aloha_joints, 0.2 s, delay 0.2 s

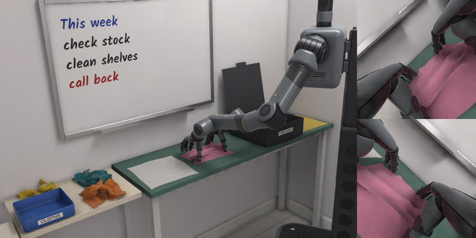R joints 27 -1 -65 60 -21 -73 97, 533 63 20, 10 -5 -99, 94 -33 11, 96, tips 17 -13 122, 29 106 123, 6 107 124, -18 107 121. L joints 17 34 -35 80 52 -34 -19, 600 203 22, 11 -7 -99, -79 60 -13, 96, tips 16 13 122, 29 -106 123, 6 -108 125, -18 -107 121. Torso joints 759. Base. Camera -99 1710 740, 44 -85 -30, -90 -44 -5
[0.297, 0.597, -0.602, 1.390, 0.900, -0.594, -0.333, 1.00, 0.016, 0.013, 0.122, 0.029, -0.106, 0.123, 0.006, -0.108, 0.125, -0.018, -0.107, 0.121, 0.472, -0.023, -1.135, 1.043, -0.368, -1.274, 1.689, 1.00, 0.017, -0.013, 0.122, 0.029, 0.106, 0.123, 0.006, 0.107, 0.124, -0.018, 0.107, 0.121, 0.759, 0.000, 0.000, 0.000]

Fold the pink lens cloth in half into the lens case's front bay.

[0.303, 0.592, -0.606, 1.374, 0.907, -0.588, -0.342, 1.00, 0.017, 0.013, 0.121, 0.029, -0.106, 0.123, 0.006, -0.107, 0.125, -0.018, -0.106, 0.121, 0.473, -0.026, -1.136, 1.033, -0.368, -1.268, 1.692, 1.00, 0.017, -0.012, 0.122, 0.030, 0.106, 0.124, 0.006, 0.106, 0.125, -0.018, 0.107, 0.121, 0.758, 0.000, 0.000, 0.000]
